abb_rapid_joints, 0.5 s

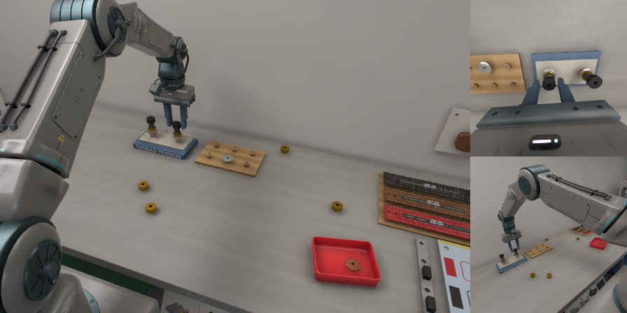R joints -16 58 -9 62 9 61 4, 711 125 915, 0 -1 -100, -4 100 -1, 36. Torso joints 558. Base. Camera -73 -326 1435, 77 26 -58, 33 -94 3
MoveAbsJ [-15.7,58.0,-9.4,62.1,8.6,60.7,4.0], vmax, fine, tool0;
g_MoveTo 36.5;
Set_torso [558.0];
Set_base [0.0,0.0,0.0];

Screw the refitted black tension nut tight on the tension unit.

MoveAbsJ [-8.5,57.6,5.0,62.6,-5.1,60.2,-53.0], vmax, fine, tool0;
